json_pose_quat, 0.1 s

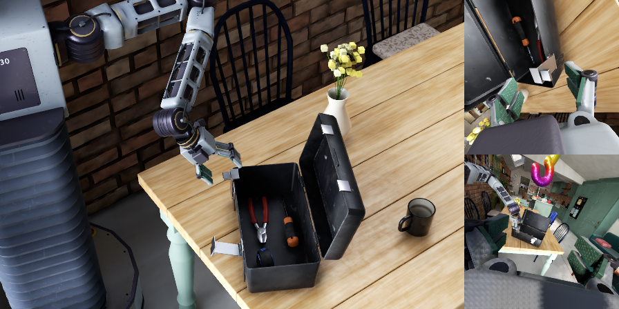R 507 -97 501, 1 100 -7, 100 0 3, 112. L 335 543 197, 12 56 -82, -19 -80 -57, 89. Camera 1695 104 1621, -68 23 -69, 34 94 -2
{"right": {"position": [0.507, -0.097, 0.501], "rotation": [0.474, -0.512, -0.524, -0.490], "gripper": 0.112}, "left": {"position": [0.335, 0.543, 0.197], "rotation": [0.296, -0.948, 0.109, -0.032], "gripper": 0.089}}

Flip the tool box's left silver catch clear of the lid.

{"right": {"rotation": [0.474, -0.511, -0.524, -0.490]}, "left": {"position": [0.337, 0.551, 0.175], "rotation": [0.272, -0.955, 0.110, -0.031], "gripper": 0.067}}
